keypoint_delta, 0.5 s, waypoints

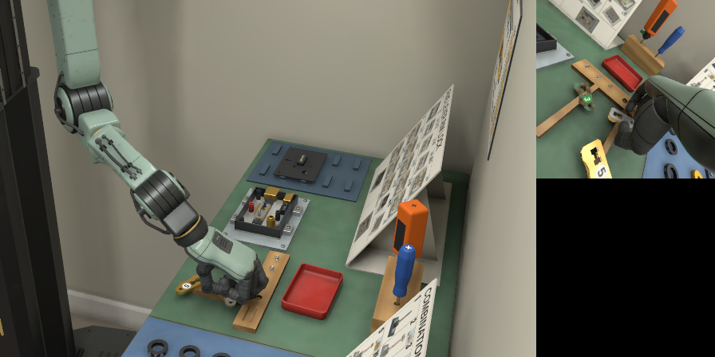R -35 882 1020, 1 100 2, 99 -1 -16, 12, tips 23 34 129, 23 78 131, 8 53 87, -13 49 78. Base. Camera 899, 2 52 86, 100 -4 0

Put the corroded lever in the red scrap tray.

R503480532506500503494500493t500500500i500500500m500500502r500500502 B500500500
